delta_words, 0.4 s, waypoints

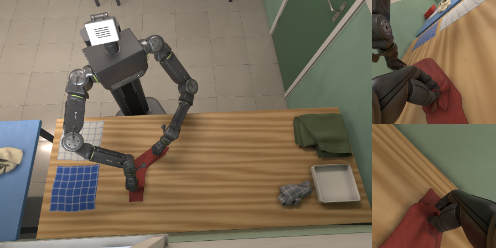R -289 1420 195, 0 100 -1, 5 -1 -100, 1, tips 15 38 102, 16 52 106, 3 50 105, -10 47 102, -23 48 92. L -176 1420 411, -4 100 -2, 82 5 57, 0, tips 13 -40 102, 19 -50 106, 3 -48 106, -11 -44 102, -24 -45 92. Base. Camera 2217, 0 92 38, 100 0 0

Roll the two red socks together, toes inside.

R left 1 down 2 near 5 tipaway 0 open 18t497481502i502502499m500504500r500508500l500508500 L right 1 down 3 away 1 tipaway 0 open 15t500518503i498499499m500495499r500493500l500492500 B500500500
